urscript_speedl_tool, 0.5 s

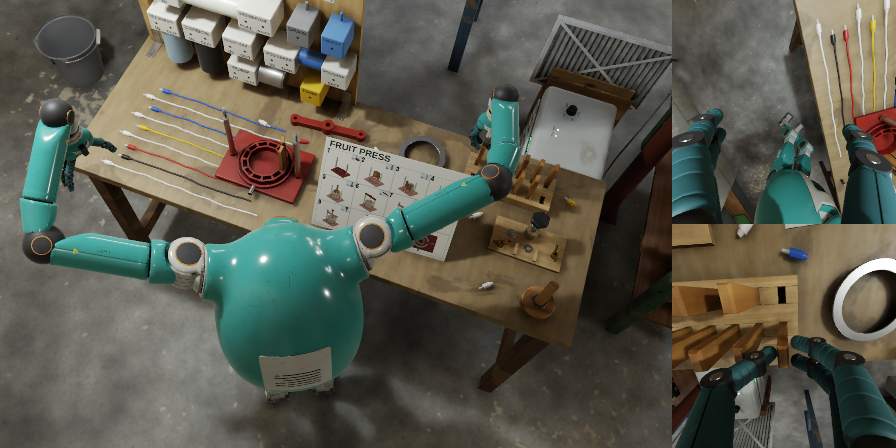R 494 1634 1073, 0 100 -1, -93 0 36, 15, tips 0 -17 145, 12 15 146, -12 15 146. L -609 1456 872, 0 100 1, 66 -1 75, 126, tips 0 75 145, 12 -74 147, -12 -74 147. Base. Camera 1771, 2 90 44, 100 -3 0

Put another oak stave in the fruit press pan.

speedl(in_tool([0.000, 0.000, 0.000, 0.00, 0.00, 0.00]), a=5) # right
rq_move(255) # right
set_thumb([0.000, 0.022, -0.007]) # right
set_index([0.000, -0.016, -0.005]) # right
set_middle([0.000, -0.017, -0.005]) # right
speedl(in_tool([0.000, 0.000, 0.000, 0.00, 0.00, 0.00]), a=5) # left
rq_move(0) # left
set_thumb([0.000, 0.000, 0.000]) # left
set_index([0.000, 0.000, 0.000]) # left
set_middle([0.000, 0.000, 0.000]) # left
set_base([0.000, 0.000, 0.000])
